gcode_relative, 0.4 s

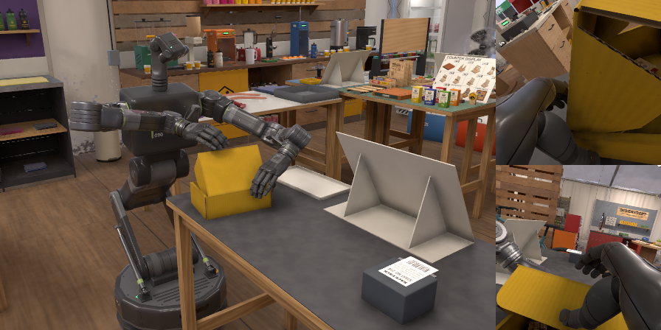R 498 28 205, 56 50 -67, 80 -11 58, 65, tips 15 7 124, 21 87 126, 4 87 125, -12 87 122, -28 90 109. L 610 119 61, -9 -25 -96, -33 92 -21, 85, tips 15 3 124, 21 -97 125, 4 -97 125, -13 -98 122, -27 -96 106. Base. Camera 1794 -678 643, -80 50 -32, 53 84 -2

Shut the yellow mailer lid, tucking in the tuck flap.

T1 G91 G1 X11.1 Y-1.7 Z-18.2 A2.3 B15.6 C0.3 S67.1
T1 M100 (thumb) 0.1 -1.2 0.2
T2 G91 G1 X0.0 Y0.0 Z0.0 A0.0 B0.0 C0.0 S85.4
